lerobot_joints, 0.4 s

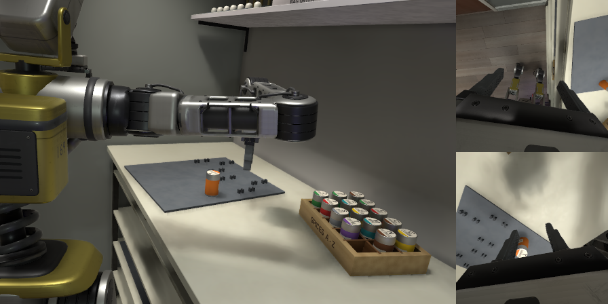R joints 77 112 -71 118 -83 94 112, 247 -492 148, 0 -1 -100, -96 27 0, 55. L joints 117 20 -91 93 -64 97 -106, 402 37 272, 0 0 -100, 0 -100 0, 110. Torso joints 393. Base. Camera -685 -275 444, 95 -16 -27, -14 -99 10
{"right_j1.pos": 76.5, "right_j2.pos": 112.1, "right_j3.pos": -70.6, "right_j4.pos": 117.8, "right_j5.pos": -82.8, "right_j6.pos": 93.8, "right_j7.pos": 112.1, "right_grip.pos": 50, "left_j1.pos": 117.0, "left_j2.pos": 20.1, "left_j3.pos": -91.0, "left_j4.pos": 92.5, "left_j5.pos": -64.2, "left_j6.pos": 97.0, "left_j7.pos": -106.2, "left_grip.pos": 100, "t1.pos": 392.7, "forward.pos": 0.0, "left.pos": 0.0, "turn_left.pos": 0.0}

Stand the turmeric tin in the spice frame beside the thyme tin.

{"right_j1.pos": 72.9, "right_j2.pos": 94.2, "right_j3.pos": -68.4, "right_j4.pos": 118.0, "right_j5.pos": -86.8, "right_j6.pos": 93.2, "right_j7.pos": 121.0, "right_grip.pos": 50, "left_j1.pos": 117.1, "left_j2.pos": 20.1, "left_j3.pos": -90.9, "left_j4.pos": 92.6, "left_j5.pos": -64.1, "left_j6.pos": 97.0, "left_j7.pos": -106.1, "left_grip.pos": 100, "t1.pos": 392.7, "forward.pos": 0.0, "left.pos": 0.0, "turn_left.pos": 0.0}
